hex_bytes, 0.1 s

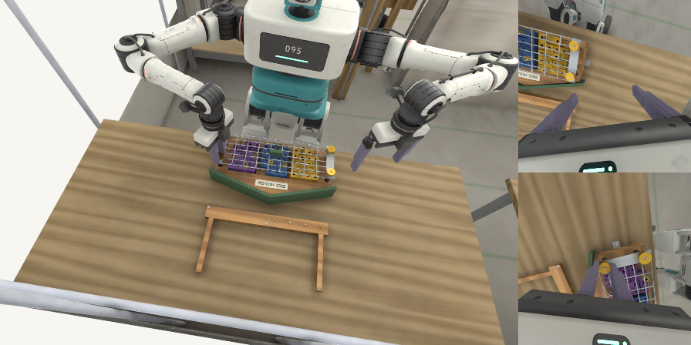R -104 772 508, 1 100 0, 52 0 86, 26. L 372 685 440, 0 100 0, 97 0 24, 128. Base. Camera 878, 3 87 50, 100 -4 0

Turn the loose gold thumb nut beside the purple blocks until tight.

8008008007F9800AC5FF4800800800800800800000800800800
